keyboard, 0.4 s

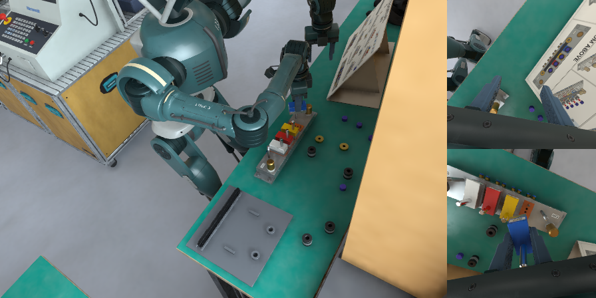R 110 808 825, 0 100 -1, -1 1 100, 27. L 223 794 1041, 0 100 0, 100 0 -8, 64. Base. Camera 961, -13 76 63, 99 17 0

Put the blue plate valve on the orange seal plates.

R> a5 f56 w9 e29 x8
